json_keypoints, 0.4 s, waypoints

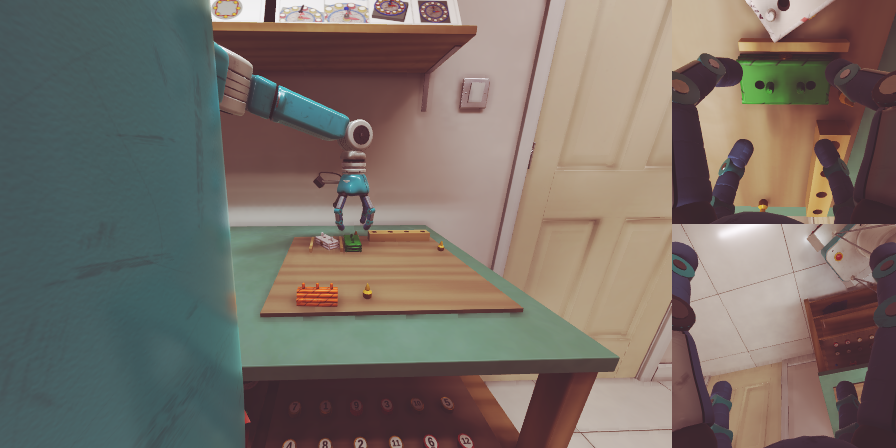R 274 -390 1247, 0 0 -100, 0 100 0, 126, tips 0 -73 123, 72 0 123, 0 72 123, -72 0 123. L 454 552 877, 0 -1 -100, -28 96 -1, 73, tips 0 43 123, 43 0 123, 0 -43 123, -43 0 123. Base. Head 60 16. Camera 124 81 1037, 49 83 -27, 86 -51 0
{"right": {"points": [273.9, -389.7, 1366.6, 273.8, -462.7, 1246.6, 273.7, -316.6, 1246.7], "thumb": [0.0, -72.6, 123.2], "index": [72.4, 0.0, 123.3], "middle": [0.0, 72.4, 123.3], "ring": [-72.4, 0.0, 123.3]}, "left": {"points": [454.1, 553.2, 997.3, 440.6, 596.9, 877.0, 466.9, 507.6, 877.6], "thumb": [0.0, 43.3, 123.1], "index": [43.3, 0.0, 123.2], "middle": [0.0, -43.2, 123.0], "ring": [-43.1, 0.0, 123.0]}, "base": [0.0, 0.0, 0.000], "head": [1.039, 0.278]}

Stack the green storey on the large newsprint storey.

{"right": {"ring": [-72.3, 0.0, 123.3]}, "left": {"points": [455.3, 552.9, 951.6, 440.7, 597.4, 831.6, 467.1, 507.5, 831.6], "thumb": [0.0, 43.6, 123.1], "index": [43.7, 0.0, 123.2], "middle": [0.0, -43.6, 123.0], "ring": [-43.4, 0.0, 123.0]}, "base": [-0.1, 0.0, 0.000], "head": [1.037, 0.279]}
